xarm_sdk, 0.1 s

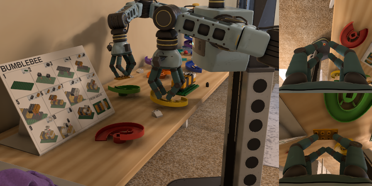R 413 -69 137, -11 14 -98, -80 -60 0, 35, tips 18 -25 131, 19 26 131, -19 7 126, -19 -6 126. L 310 389 189, -1 -2 -100, 87 -50 0, 13, tips 19 14 131, 19 -15 131, -19 -14 131, -19 14 131. Base. Camera 476 1344 492, -9 -95 -30, -100 9 0
right.set_servo_cartesian([412.6, -68.8, 137.2, -179.8, 10.3, -53.1])
right.set_gripper_position(263)
right.move_thumb(18.3, -24.8, 130.5)
right.move_index(18.6, 25.9, 131.3)
right.move_middle(-18.6, 7.1, 125.9)
right.move_ring(-18.6, -6.3, 125.6)
left.set_servo_cartesian([310.1, 389.3, 189.4, 179.8, 1.1, 59.9])
left.set_gripper_position(99)
left.move_thumb(18.6, 14.5, 131.1)
left.move_index(18.6, -14.7, 130.9)
left.move_middle(-18.6, -14.4, 131.3)
left.move_ring(-18.6, 14.4, 131.1)
base.move(0.0, 0.0, 0.0)

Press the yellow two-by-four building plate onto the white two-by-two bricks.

right.set_servo_cartesian([392.1, -66.6, 140.8, -180.3, 10.0, -32.2])
right.set_gripper_position(149)
right.move_thumb(18.3, -10.9, 126.0)
right.move_index(18.6, 2.8, 123.3)
right.move_middle(-18.6, 3.9, 124.4)
right.move_ring(-18.6, -3.2, 124.2)
left.set_servo_cartesian([310.4, 389.3, 189.5, 179.8, 1.1, 59.9])
left.set_gripper_position(102)
left.move_index(18.6, -15.1, 130.9)
left.move_middle(-18.6, -13.6, 131.2)
left.move_ring(-18.6, 14.5, 131.1)
